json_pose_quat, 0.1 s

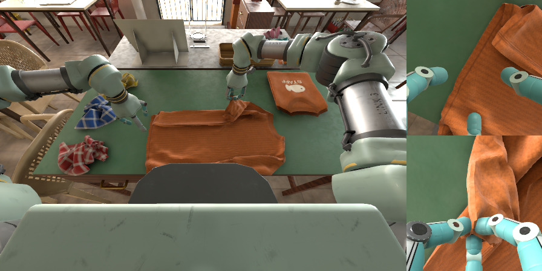R 617 -145 909, 6 0 -100, -99 -10 -6, 3, tips 0 -11 143, 8 4 142, -8 4 142. L 449 272 930, 11 0 -99, 90 -42 10, 68, tips 0 42 147, 36 -21 147, -37 -21 147. Base. Head 0 58. Camera 96 1 1388, 53 0 -85, 0 -100 0
{"right": {"position": [0.617, -0.145, 0.909], "rotation": [0.021, -0.742, 0.669, -0.021], "gripper": 0.003, "thumb": [0.000, -0.011, 0.143], "index": [0.008, 0.004, 0.142], "middle": [-0.008, 0.004, 0.142]}, "left": {"position": [0.449, 0.272, 0.930], "rotation": [0.031, 0.842, 0.537, 0.044], "gripper": 0.068, "thumb": [0.000, 0.042, 0.147], "index": [0.036, -0.021, 0.147], "middle": [-0.037, -0.021, 0.147]}, "base": [0.000, 0.000, 0.000], "head": [-0.001, 1.012]}

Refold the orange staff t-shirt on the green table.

{"right": {"position": [0.607, -0.159, 0.929], "rotation": [0.026, -0.715, 0.698, -0.028], "gripper": 0.020, "thumb": [0.000, 0.011, 0.129], "index": [-0.019, -0.011, 0.119], "middle": [0.019, -0.011, 0.119]}, "left": {"position": [0.448, 0.272, 0.930], "gripper": 0.069, "index": [0.037, -0.021, 0.147]}, "head": [-0.003, 1.010]}
